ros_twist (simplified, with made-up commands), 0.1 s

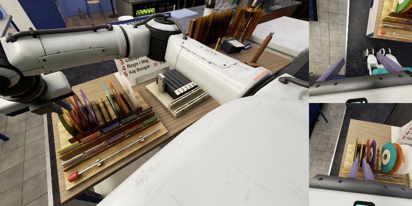R 517 6 984, 47 -7 -88, -15 -99 0, 16. L 270 280 1062, 0 0 -100, 12 -99 0, 128. Base. Head -41 49. Camera 129 -51 1304, 50 -43 -75, -65 -76 0

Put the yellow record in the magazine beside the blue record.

right_twist: {linear: {x: 0.032, y: -0.007, z: -0.061}, angular: {x: 0.00, y: 0.00, z: 0.00}}
right_gripper: {position: 0.016}
left_twist: {linear: {x: 0.000, y: 0.000, z: 0.000}, angular: {x: 0.00, y: 0.00, z: 0.00}}
left_gripper: {position: 0.128}
cmd_vel: {linear: {x: 0.000, y: 0.000}, angular: {z: 0.00}}
head: {pan: 0.00, tilt: 0.00}
